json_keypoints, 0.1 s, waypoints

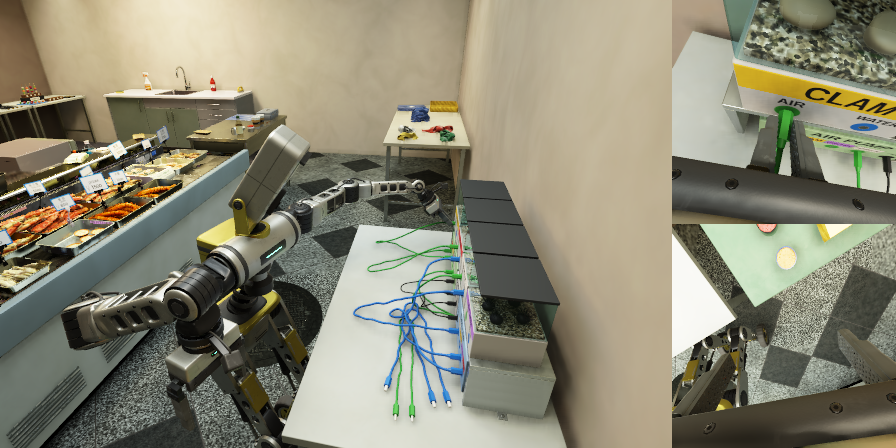R 347 -462 361, 0 0 -100, 0 -100 0, 110. L 440 746 180, 68 20 -71, 29 -96 1, 14. Base. Camera 760 -751 911, -45 77 -45, 87 50 -2
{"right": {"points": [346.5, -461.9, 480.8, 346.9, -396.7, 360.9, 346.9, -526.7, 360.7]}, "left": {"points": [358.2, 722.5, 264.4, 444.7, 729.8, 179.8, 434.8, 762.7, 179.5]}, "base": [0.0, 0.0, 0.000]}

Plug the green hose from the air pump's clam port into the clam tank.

{"right": {"points": [349.3, -460.4, 481.2, 349.3, -395.4, 361.2, 349.4, -525.4, 361.2]}, "left": {"points": [372.3, 725.2, 261.8, 459.5, 741.5, 180.4, 453.5, 760.8, 180.3]}, "base": [0.2, 0.1, 0.000]}
